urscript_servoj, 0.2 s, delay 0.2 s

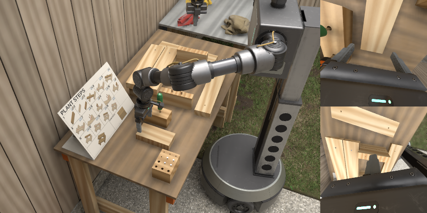R joints 120 44 -116 129 -73 13 70, 423 -289 316, 1 0 -100, -97 -23 0, 0. L joints 87 29 -119 70 -60 8 119, 598 327 98, 0 0 -100, 24 97 0, 106. Torso joints 801. Base. Camera 319 1454 1338, 13 -70 -70, -98 -17 0
servoj([2.0869, 0.7624, -2.0275, 2.2595, -1.2727, 0.2226, 1.2134]) # right
rq_move(255) # right
servoj([1.5210, 0.5105, -2.0853, 1.2148, -1.0496, 0.1376, 2.0765]) # left
rq_move(9) # left
set_torso([0.801])
set_base([0.000, 0.000, 0.0000])

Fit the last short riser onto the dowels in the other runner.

rq_move(254) # right
servoj([1.4633, 0.4908, -2.0865, 1.1592, -1.0088, 0.1227, 2.0504]) # left
set_base([0.000, 0.000, 0.0002])
